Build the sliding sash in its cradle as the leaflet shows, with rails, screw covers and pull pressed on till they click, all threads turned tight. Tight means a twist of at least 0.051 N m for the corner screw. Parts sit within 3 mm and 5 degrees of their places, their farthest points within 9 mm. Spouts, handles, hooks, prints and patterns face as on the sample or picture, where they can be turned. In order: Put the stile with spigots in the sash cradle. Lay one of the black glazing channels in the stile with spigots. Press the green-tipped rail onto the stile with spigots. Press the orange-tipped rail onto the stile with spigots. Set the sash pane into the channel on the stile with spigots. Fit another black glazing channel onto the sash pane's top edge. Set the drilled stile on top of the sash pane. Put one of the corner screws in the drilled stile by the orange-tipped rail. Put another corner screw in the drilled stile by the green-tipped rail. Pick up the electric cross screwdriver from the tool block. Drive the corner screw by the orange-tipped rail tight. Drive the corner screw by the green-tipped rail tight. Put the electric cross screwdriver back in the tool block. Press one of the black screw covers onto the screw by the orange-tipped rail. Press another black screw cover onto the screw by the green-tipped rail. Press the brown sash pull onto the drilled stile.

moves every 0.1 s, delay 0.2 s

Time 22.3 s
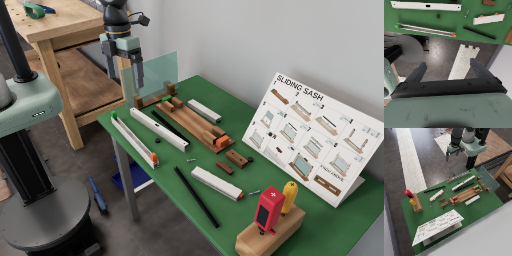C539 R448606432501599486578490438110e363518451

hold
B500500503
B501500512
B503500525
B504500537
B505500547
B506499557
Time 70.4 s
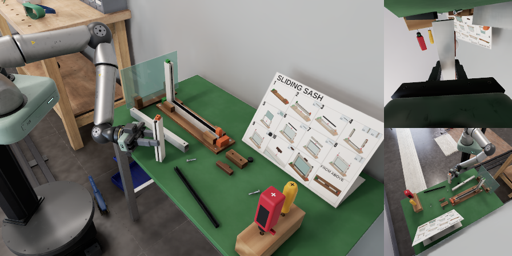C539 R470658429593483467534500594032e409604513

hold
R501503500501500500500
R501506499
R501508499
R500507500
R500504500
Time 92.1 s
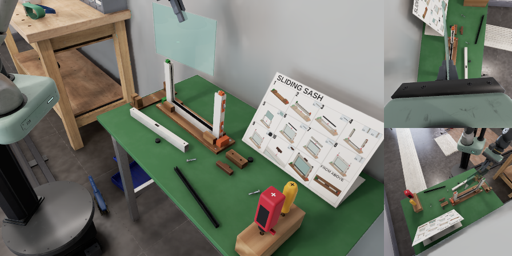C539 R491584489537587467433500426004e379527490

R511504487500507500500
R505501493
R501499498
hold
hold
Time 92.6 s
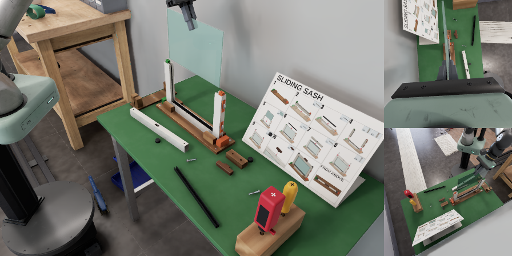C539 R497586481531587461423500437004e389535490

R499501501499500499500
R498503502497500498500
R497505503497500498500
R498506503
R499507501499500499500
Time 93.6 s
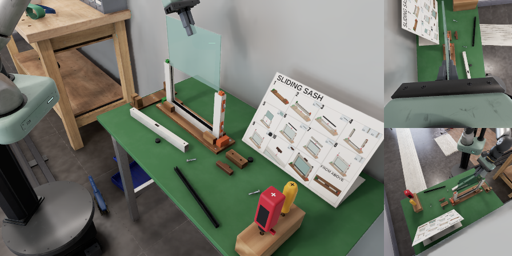C539 R496592483534584458423500436004e387534492

R502505498503500502500
R502504498502500502500
R501503499
R501503499
R500501499
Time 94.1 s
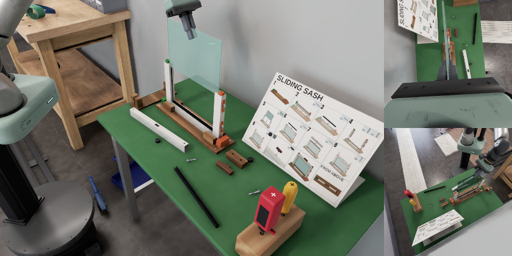C539 R497594482532586461423499436004e389535491

hold
hold
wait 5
R499509500
R499521500e501505507
R500530500
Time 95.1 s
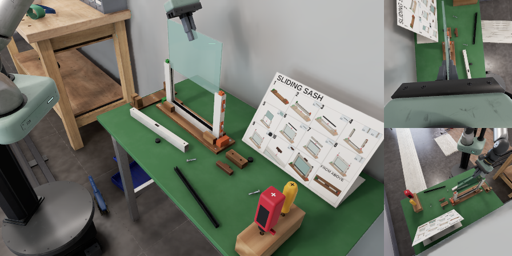C539 R497595481531587461423499437004e389535491

R500533500
R500534499
R499534500
R499535501
R499534500
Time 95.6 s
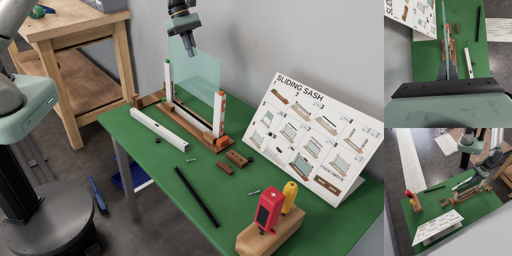C539 R497612481532586461423500437004e391539495

R500532500
R499527500
R499520500
R499514500
R500510500
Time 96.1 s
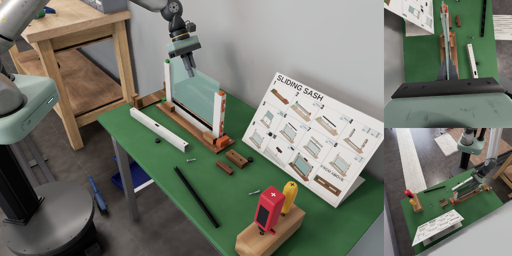C539 R497630481532586461423500437004e395545498

R500508500
R500508500
R500510500
R500511499
R500511499
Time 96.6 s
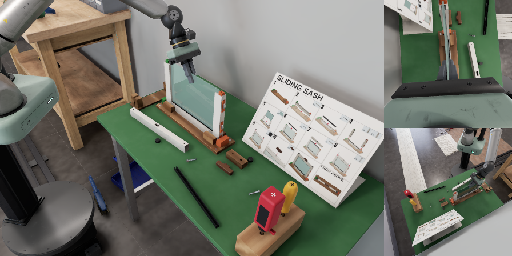C539 R497636481532586461423500436004e396547499

hold
hold
R499506500
R499502500
R499500500
R499499500
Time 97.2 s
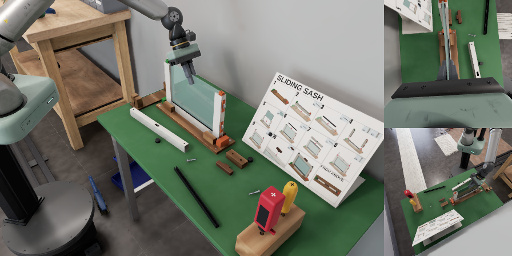C539 R497636481532586461423500437004e397548499

R499498501
hold
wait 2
R500499500500500500516
hold
hold
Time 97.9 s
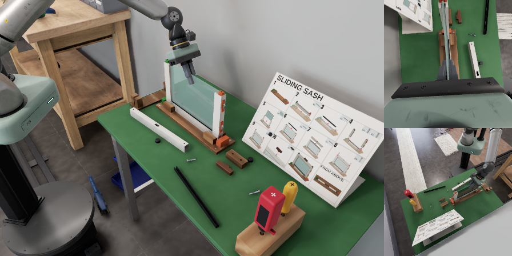C539 R497636481532586461423500436004e396547499

hold
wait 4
R500501500
hold
hold
hold
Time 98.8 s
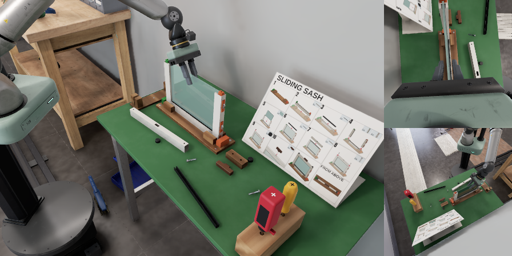C539 R497636481532586461423500436020e397547499

R500490500
R500478499
R498471496
R495473489499501500500
R491485474499502499500
R487500460498503499516
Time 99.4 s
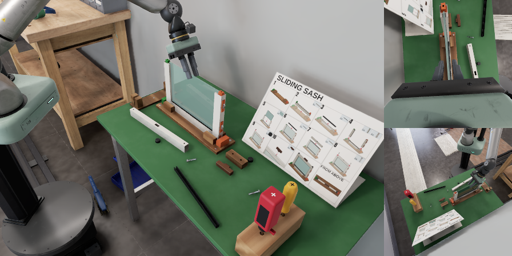C539 R497628481532586461423500436020e394544497

R486512454498503499500
R487520455498503499500
R488525456498503499500
R490528458498503498500
R491531459
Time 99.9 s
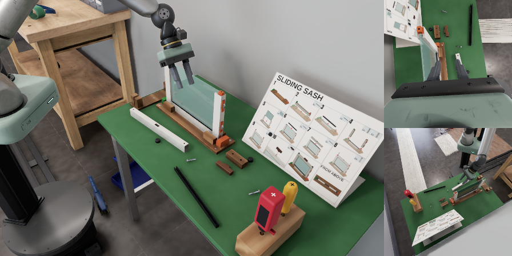C539 R490629460531585457420499440036e392538492

R492533461499502499500
R492535462498503499500
R493537465498503499500
R494539467498503498500
R495540468498503498500
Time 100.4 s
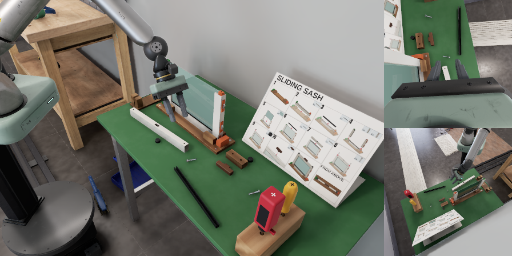C539 R486645439531583453417500444036e399544489

R496538474498503499500
R497534478
R499525484499501499500
R499517489499501499500
R499509496
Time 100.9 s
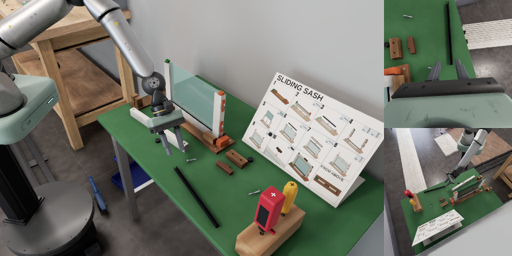C539 R483668421530580448414500449036e410559487

hold
hold
hold
R502508497
R503516495500501500500
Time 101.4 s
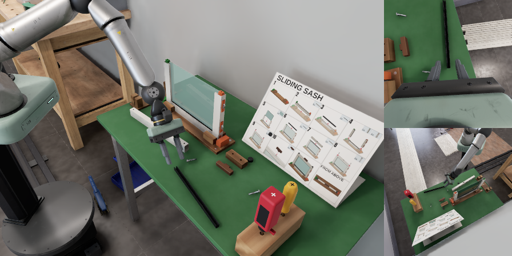C539 R483673418531579447414500450036e412563487

R503518494
R503515495
R502512496
R502510498
R501506499
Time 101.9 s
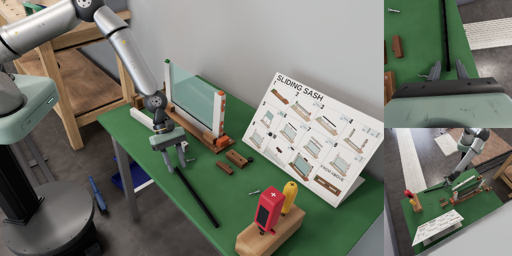C539 R484681416530579447413500451036e416569486

hold
hold
R500500500500500500497
hold
hold
R500500500500500500497
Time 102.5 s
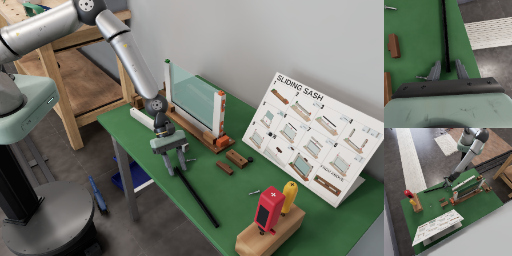C539 R484683415530579447413500450036e417572485

hold
R500500500500500500497
hold
R500500500500500500497
hold
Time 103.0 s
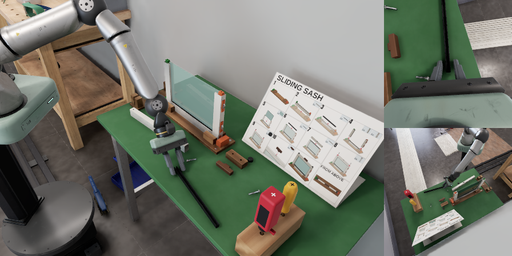C539 R484683415530579447413500450027e417572485

R500500500500500500497
hold
R500500500500500500497
hold
R500500500500500500497
